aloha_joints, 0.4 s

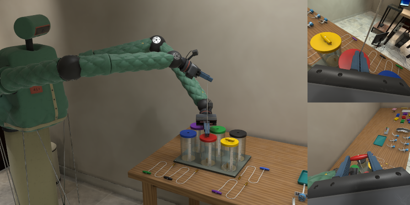R joints 104 -14 -99 58 -104 33 38, 907 525 479, 55 66 -51, 77 -64 0, 49. L joints -64 126 22 81 37 38 -124, 906 519 178, 57 -69 -44, -77 -64 0, 1. Torso joints 744. Camera 1930 -906 922, -67 67 -31, 72 70 -4
[-1.121, 2.202, 0.389, 1.413, 0.654, 0.665, -2.167, 0.01, 1.822, -0.237, -1.720, 1.010, -1.823, 0.579, 0.666, 0.44, 0.744]

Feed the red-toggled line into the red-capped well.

[-1.125, 2.200, 0.393, 1.413, 0.656, 0.662, -2.168, 0.25, 1.820, -0.238, -1.720, 1.008, -1.823, 0.578, 0.664, 0.36, 0.744]
